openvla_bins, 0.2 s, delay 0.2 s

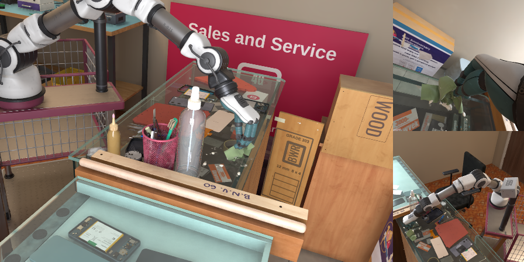R 125 31 992, -9 91 40, 81 30 -50, 0, tips 13 42 126, 22 51 126, 3 50 127, -13 47 121. Camera 1441, 10 -87 -48

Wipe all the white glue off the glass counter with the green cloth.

111 140 119 127 137 132 0 128 128 128 128 128 128 128 128 128 128 128 128
